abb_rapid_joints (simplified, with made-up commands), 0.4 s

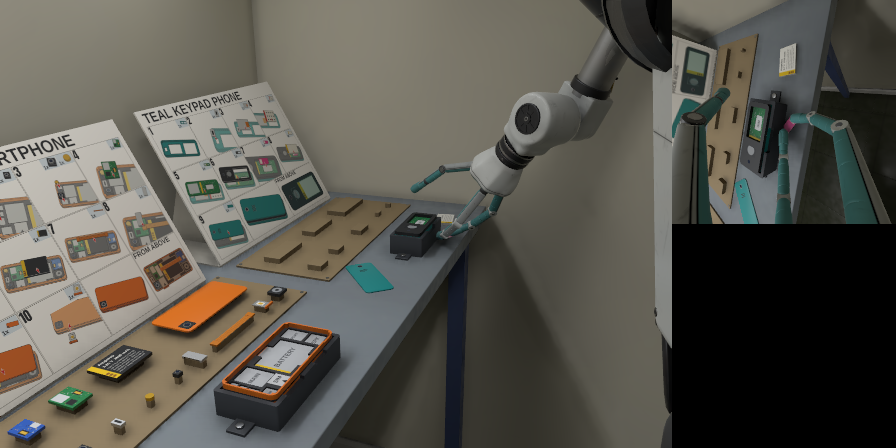R joints 45 123 -113 108 -54 -16 -13, 203 -729 26, 50 -41 -77, -59 49 -64, 74, tips 0 -96 200, 15 9 202, -14 7 202. Torso joints 368. Base. Camera 204 380 431, 17 -93 -33, -99 -17 -4
MoveAbsJ [45.0,123.3,-112.7,108.5,-53.7,-16.2,-12.5], v10, fine, tool0;
g_MoveTo 73.8;
Set_thumb [0.0,-96.5,200.0];
Set_index [14.8,9.4,201.9];
Set_middle [-14.1,7.3,201.6];
Set_torso [367.5];
Set_base [0.0,0.0,0.0];

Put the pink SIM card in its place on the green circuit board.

MoveAbsJ [45.8,126.3,-112.1,110.0,-55.5,-14.5,-12.3], v50, fine, tool0;
g_MoveTo 70.4;
Set_thumb [0.0,-96.1,200.1];
Set_index [12.5,8.4,201.5];
Set_middle [-11.5,6.5,200.8];
Set_base [-0.1,0.1,0.0];
